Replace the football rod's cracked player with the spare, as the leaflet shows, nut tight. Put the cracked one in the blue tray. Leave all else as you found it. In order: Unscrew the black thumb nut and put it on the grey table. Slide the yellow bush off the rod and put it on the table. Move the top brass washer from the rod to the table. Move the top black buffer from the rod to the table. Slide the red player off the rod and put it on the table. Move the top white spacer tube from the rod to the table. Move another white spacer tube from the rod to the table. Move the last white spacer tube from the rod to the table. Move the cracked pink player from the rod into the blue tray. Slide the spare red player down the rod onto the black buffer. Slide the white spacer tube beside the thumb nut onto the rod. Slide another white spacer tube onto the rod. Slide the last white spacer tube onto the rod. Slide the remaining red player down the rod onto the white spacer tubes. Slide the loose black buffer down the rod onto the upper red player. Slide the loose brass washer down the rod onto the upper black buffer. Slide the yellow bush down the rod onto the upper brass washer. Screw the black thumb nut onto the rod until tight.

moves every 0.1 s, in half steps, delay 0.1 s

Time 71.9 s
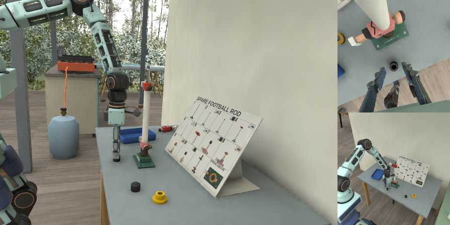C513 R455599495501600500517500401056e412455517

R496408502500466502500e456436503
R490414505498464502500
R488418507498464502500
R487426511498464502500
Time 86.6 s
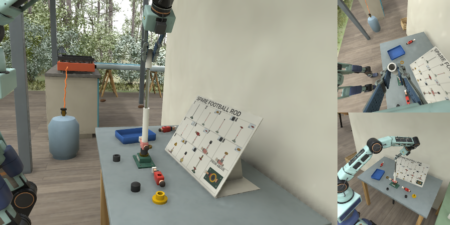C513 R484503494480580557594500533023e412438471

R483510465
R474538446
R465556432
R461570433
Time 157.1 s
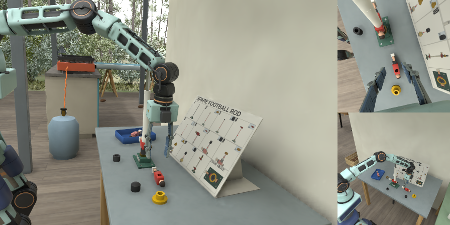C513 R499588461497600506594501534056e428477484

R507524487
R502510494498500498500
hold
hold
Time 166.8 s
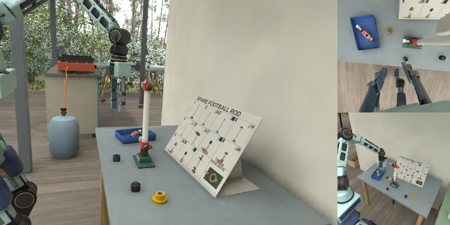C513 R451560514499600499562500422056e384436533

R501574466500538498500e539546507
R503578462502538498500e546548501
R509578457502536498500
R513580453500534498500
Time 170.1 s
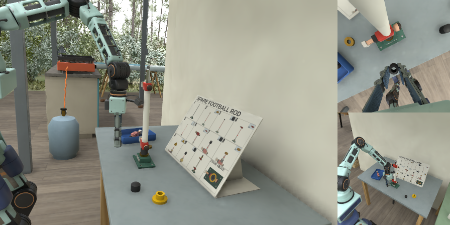C513 R456587495501600500513500401028e404455530

R485390509e444434506
R485392509e444438504
R493394509e448446498
R506394506e457454493
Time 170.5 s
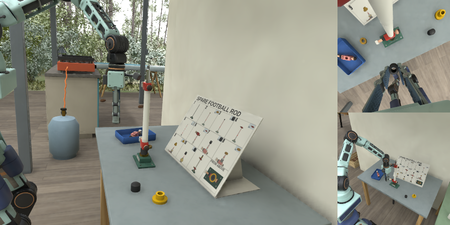C513 R453563497501600500513500401028e391440531

R518394503e467464490
R530394500e481472487
R540400499e493482484
R550402498e507490481
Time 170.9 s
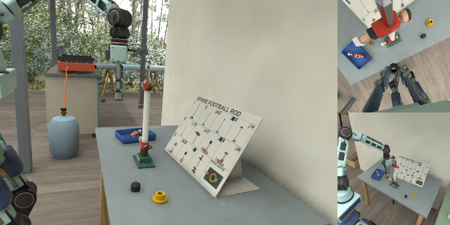C513 R456540498500600500513500401028e383431529

R556408496e518498479
R564410495e530504476
R568414495e540510473
R568420493e546514469
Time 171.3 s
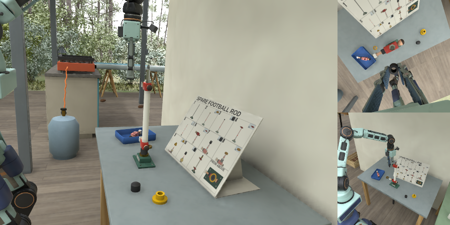C513 R468519497500600500513500401028e386430524

R566430493e548518466
R550450494e538516471
R534468497e527512480
R516488501
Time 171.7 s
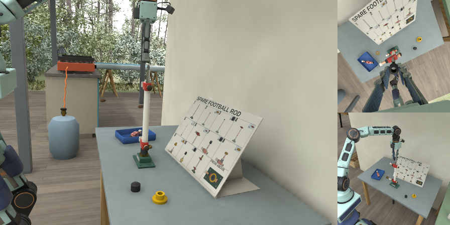C513 R481503496500600499513500401028e396434518

hold
R500500500
hold
hold
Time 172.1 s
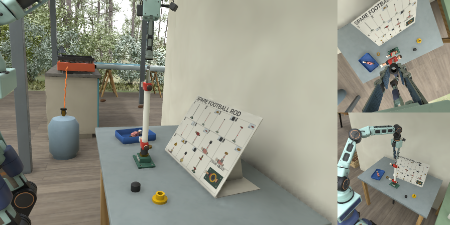C513 R483502496500600500513500401028e397434517

hold
R500512500
R500524500
R500532500
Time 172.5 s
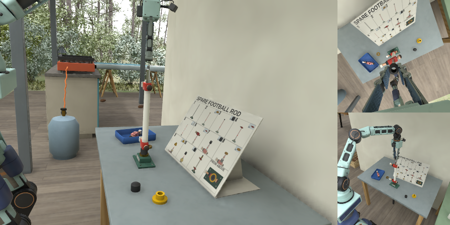C513 R483503496500600500513500401028e398434517

R500534500
R500536500
R500538502
R500546502
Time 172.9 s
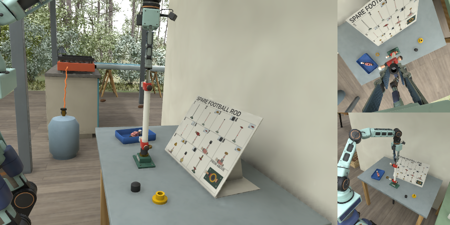C513 R483511496500600500513500401028e398436518

R500554500e507518514
R500546500e507518512
R500534500e505510508
R500522500e502506504
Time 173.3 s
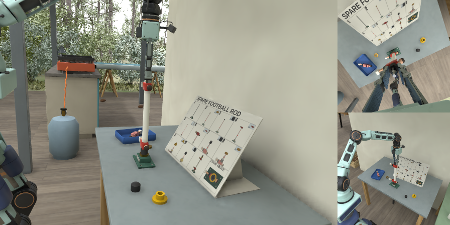C513 R483521496500600500513500401027e399439520

R500514500e502504502
Re500502502
hold
hold
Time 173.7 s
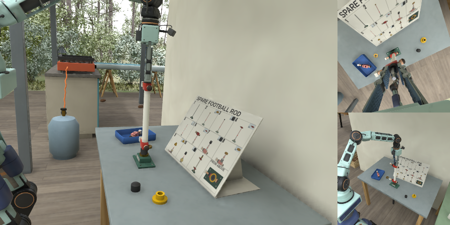C513 R483524496500600500513500401027e400440521

hold
R500502500500500500529
hold
hold
hold
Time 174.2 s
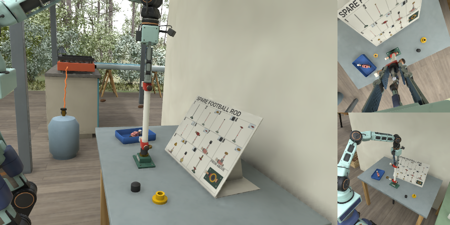C513 R483524496500600500513500401038e400440521

hold
hold
R500492500
R500480500
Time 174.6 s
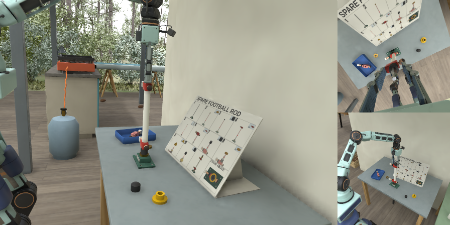C513 R483524496500600500513500401056e400440521

R502474502
R506474502
R521484510
R544498523
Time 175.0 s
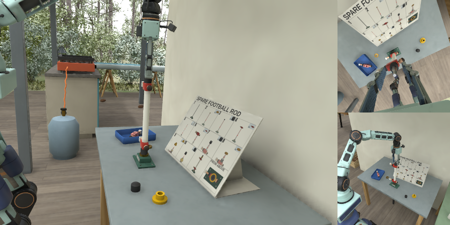C513 R483519497500600500513500401056e399439520

R561518538
R568538549
R560556556e550572492
R546570557e536570501
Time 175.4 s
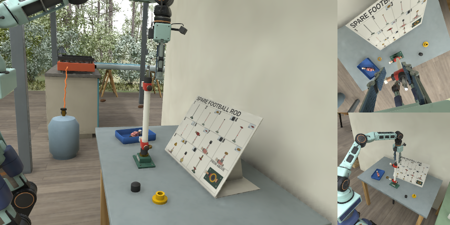C513 R495522504499600499513499401056e409449517

R530580556e523560510
R514586553e510548521
R500590548
R489594545
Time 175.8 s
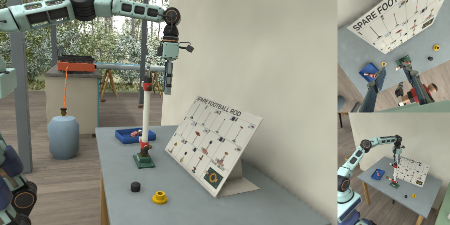C513 R502539516499600499513499401056e415463518

R481592542
R475590538
R470592534e483530539
R466590531e481530540
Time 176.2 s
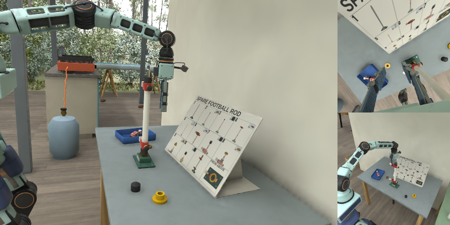C513 R498560525500600500513500401056e413469526

R462592531e481530538
R462590531e482532533
R462588527e484532529
R464584527e488532523
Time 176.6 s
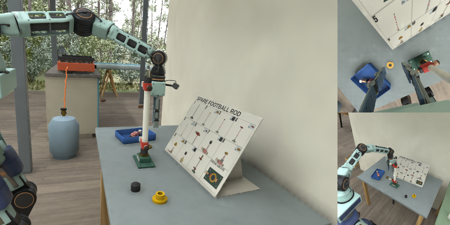C513 R490580532500600500513500401056e409477533

R474566522e489528517
R485544515e495524510
R494522506
R498508502
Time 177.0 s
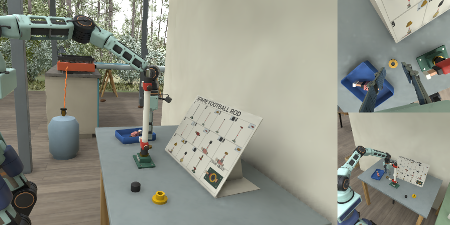C513 R484594537500600500513500401056e407483537

hold
R500500500
hold
R500504500
R500514500
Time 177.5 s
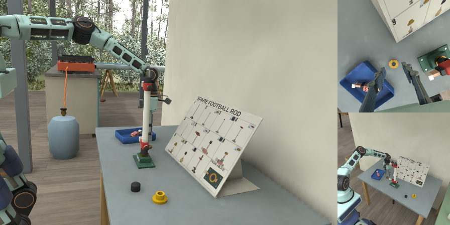C513 R484596537500600500513500401056e407484538

R500528500
R500542500
R500542500
R500534500
